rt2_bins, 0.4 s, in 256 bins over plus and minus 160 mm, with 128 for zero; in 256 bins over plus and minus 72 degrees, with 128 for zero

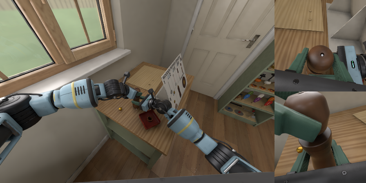R 609 -11 80, 58 75 -33, 79 -61 0, 46. L 608 -17 158, 56 -53 -63, -69 -72 0, 54. Base. Camera 182 -3 567, 72 -3 -69, -4 -100 0

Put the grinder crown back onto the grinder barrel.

0 128 128 128 128 128 128 171 127 128 119 128 128 128 93 128 128 128
